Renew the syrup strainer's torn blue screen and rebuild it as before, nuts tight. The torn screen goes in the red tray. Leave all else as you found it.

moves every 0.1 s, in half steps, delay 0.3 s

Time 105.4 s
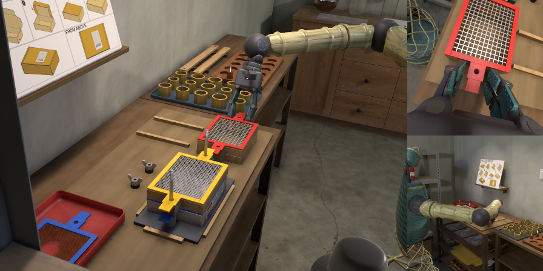C529 R538656568482587453406500535050e664598626

hold
R501498498500500500460
R501498498500500500460
R500498500500498500460
R500500500500498500464
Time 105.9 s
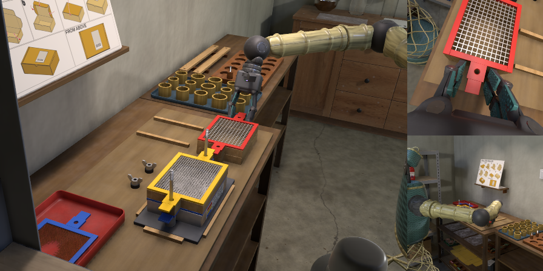C529 R538657568482587453406500535050e664599626

hold
hold
hold
hold
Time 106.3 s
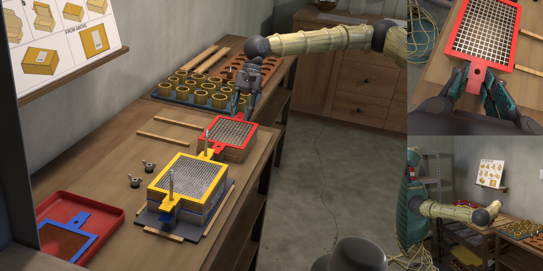C529 R538657568482587453406500534032e664599626

R499468497
R499432497e500490500
R498398499497500501500
R499382497
R497380491
R491394477e481470496
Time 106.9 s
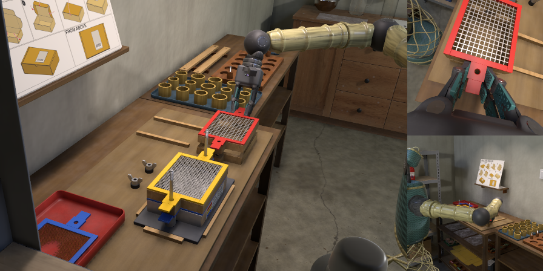C529 R538650568483587454406500534032e664597626

R480426448e460482494
R471458419
R461480398497500501500
R459490384e419484483
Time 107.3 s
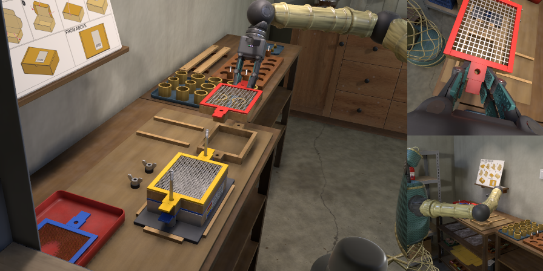C529 R537625565482586453406500534032e662590626

R458498381e414490480
R458500381e411490475
R458498381e411482470
R458496381e412480466
